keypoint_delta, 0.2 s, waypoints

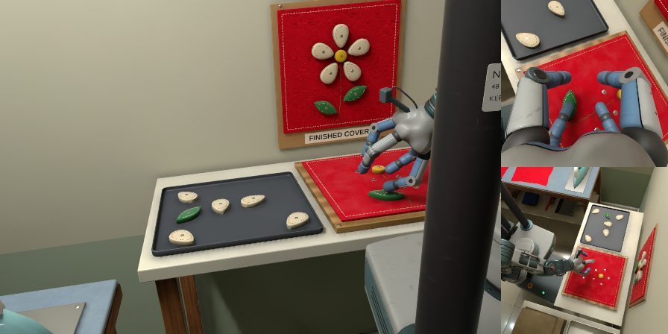R 244 344 786, -53 77 35, 79 30 53, 69, tips 0 -44 157, 43 0 157, 0 44 157, -44 0 157. Camera 409, -3 38 93, 100 8 0

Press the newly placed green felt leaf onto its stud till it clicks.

R500505500500500501500499502t500500500i500500500m500500500r500500500
